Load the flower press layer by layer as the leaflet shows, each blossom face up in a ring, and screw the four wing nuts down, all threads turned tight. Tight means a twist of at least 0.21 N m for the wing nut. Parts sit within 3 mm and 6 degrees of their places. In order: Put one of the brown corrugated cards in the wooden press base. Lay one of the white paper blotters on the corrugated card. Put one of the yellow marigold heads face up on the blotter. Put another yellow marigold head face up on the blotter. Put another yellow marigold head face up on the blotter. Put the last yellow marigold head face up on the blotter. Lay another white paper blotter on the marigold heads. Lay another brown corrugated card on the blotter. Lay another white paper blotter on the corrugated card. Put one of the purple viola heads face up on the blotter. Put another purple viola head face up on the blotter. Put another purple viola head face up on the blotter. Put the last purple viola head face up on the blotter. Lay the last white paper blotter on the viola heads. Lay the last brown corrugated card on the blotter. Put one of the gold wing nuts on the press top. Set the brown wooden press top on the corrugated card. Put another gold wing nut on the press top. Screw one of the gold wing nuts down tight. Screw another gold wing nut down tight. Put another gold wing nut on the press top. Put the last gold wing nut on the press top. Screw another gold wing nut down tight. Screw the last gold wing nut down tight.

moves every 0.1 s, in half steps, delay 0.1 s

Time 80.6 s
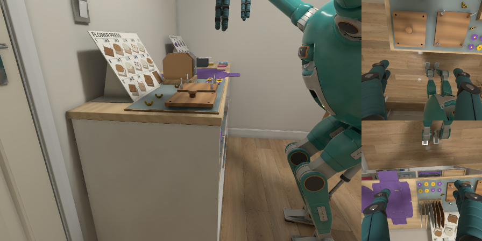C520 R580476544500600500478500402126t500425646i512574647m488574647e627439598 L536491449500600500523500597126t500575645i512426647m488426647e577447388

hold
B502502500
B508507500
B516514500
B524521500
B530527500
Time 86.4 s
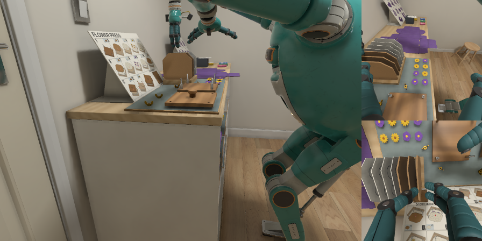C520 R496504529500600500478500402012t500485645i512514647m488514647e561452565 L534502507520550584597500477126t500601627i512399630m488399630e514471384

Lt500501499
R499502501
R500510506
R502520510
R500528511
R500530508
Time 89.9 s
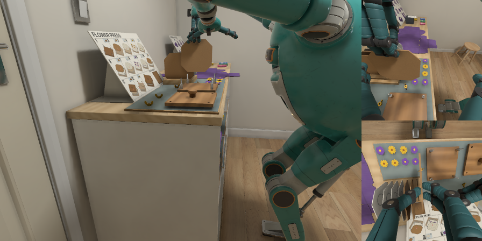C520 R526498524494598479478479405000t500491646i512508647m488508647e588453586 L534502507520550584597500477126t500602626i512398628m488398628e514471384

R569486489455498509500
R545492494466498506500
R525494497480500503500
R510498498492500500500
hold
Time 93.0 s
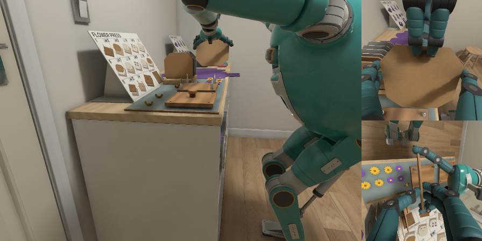C520 R540495521489587451481450415000t500491646i512508647m488508647e604459594 L537508517519544588597502478126t500583641i512416640m488416640e512473393

Li500505503
hold
Rt500504498i500497499m500497499
Rt500501500i500499500m500499500
Rt500499500i500501500m500501500
Rt500498500i500502500m500502500
Rt500496500i500503500m500503500
Rt500495500i500505500m500505500
Ri500505499m500505499
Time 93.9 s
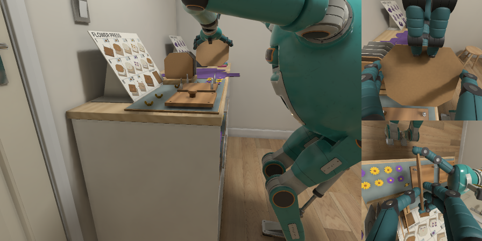C520 R540495521489587451481450415006t500488646i512511648m488511648e604459594 L537508517519544588598502478126t500583641i512417641m488417641e512473393

Ri500503499m500503499
Rt500499499
hold
hold
R499492507504500499500 L499504499
R496482513511500497500e489484492 L497510494497500500500
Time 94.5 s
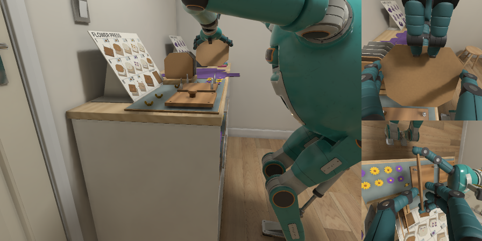C520 R540494522489587452480451415012t500485645i512514647m488514647e604459594 L537508517519544588597502478126t500583641i512417641m488417641e512474393

R486476520528500494500e464468479 L491516486490500502500e503488494
R475476529545500491500 L483520478480500503500
R462486539554500488500 L473522468465500508500
R453498549554500488500 L467524462453500511500
R444514563541500492500 L465522461446500512500
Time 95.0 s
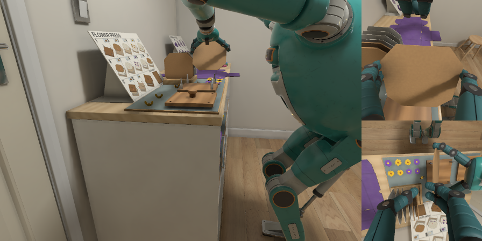C520 R532490532498599489478489403013t500485645i512514647m488514647e589450585 L531514509516565574598501478126t500583641i512417641m488417641e513468392

R440524573524500495500e467502485 L465526461441500512500
R440534581511500497500e482510496 L467530465439500511500
R438536584 L470536471441500512500
R438538584 L474542478442500514500e511466583
R439538583 L479548482445500514500e513476590
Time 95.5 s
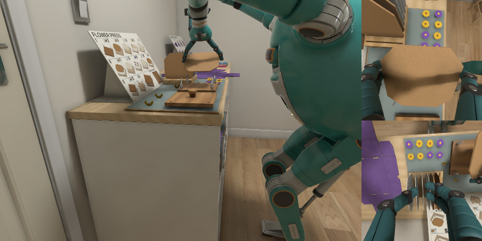C520 R515499554501600500478500402013t500485645i512514647m488514647e582454583 L522524499507595529598499478126t500583641i512417641m488417641e515458408

R445534574 L486546486452502512500e511492583
R454530561 L490540490463500509500e511498566
R468524541 L494530494477500506500
R482514524 L499518499490500504500
L500510500496500501500
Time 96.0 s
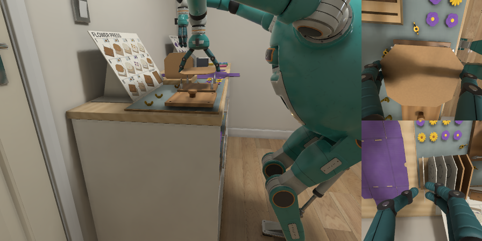C520 R504506568501600499478500402013t500485645i512514647m488514647e577458582 L519533496500600501597500478126t500583641i512417641m488417641e517458423

R499500501501500501500
hold
hold
R500500500
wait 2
R498510493 L501506501499500501500
R497518489 L501514501494500503500
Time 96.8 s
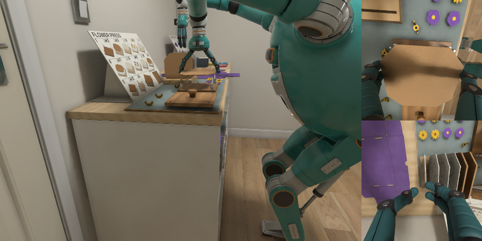C520 R504506568500600500478500402013t500485645i512514647m488514647e577458582 L519534496500600500598500478126t500583641i512417641m488417641e517458424

R497524489 L500524503493500502500
R498524493 L500532503496500501500
R500522497 L500540500
R500518500 L500544500499500501500
R500514500 L500538500
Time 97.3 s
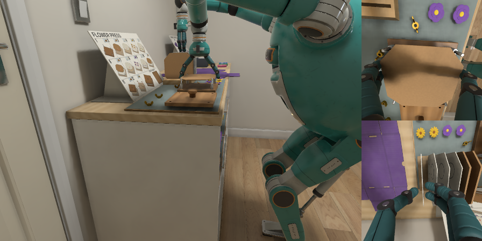C520 R504512566500600500478500402013t500485645i512514647m488514647e576460583 L519542496499600496598501478126t500583641i512417641m488417641e517463428

R500510500 L501524501
L500512500
R500502500
hold
hold
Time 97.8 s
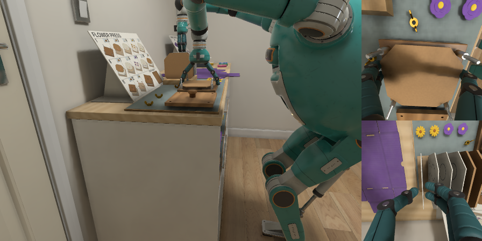C520 R504514566500600500478500402013t500485645i512514647m488514647e576461583 L519547496498600495598501478126t500583641i512417641m488417641e516465429

R500502500t500504500i500496500m500496500 Lt500496502i500503502m500503501
R500504500i500495500m500495500 Lt500499501i500501501m500501501
R500504500t500504500i500495500m500495500 Lt500501499i500499499m500499499
Rt500504500i500495500m500495500 Lt500502498i500498498m500498498
Rt500504500i500495500m500495500 Lt500503497i500497497m500497497
Rt500504500i500495500m500495500 L501496501t500505497i500496497m500495497
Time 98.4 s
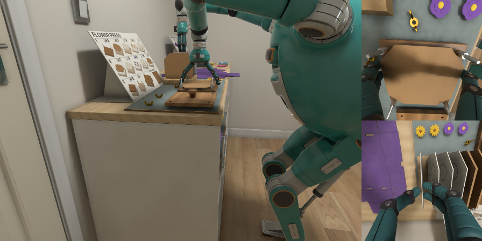C520 R504515566500600500478500402001t500490645i512508647m488508647e576461583 L519547496498600495598501478126t500584639i512415640m488415640e516465429

Rt500501500i500499500m500499500 L500484500t500505497i500495497m500495497
Rt500503498i500498498m500498498 L501466499501500499500t500504498
Rt500503498 L507442498508500497500t500503498e505466477
Rt500504499i500496499m500496499 L513420496518500495500
R500492500 L525408494535500492500
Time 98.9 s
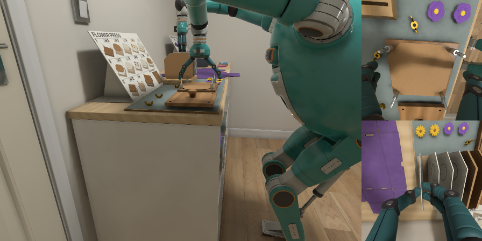C520 R504515566500600500478500402000t500491645i512507646m488507646e576461583 L520537496500600500598500478126t500590636i512410637m488410637e517458423

R501482499 L537408494551500488500
R513470496 L541416506558500486500
R527462495e523480505 L543428525559500485500e499506415
R552460492496500501500e544480518 L539440555552500487500
R573460488490500502500e564488529 L535450579544500487500
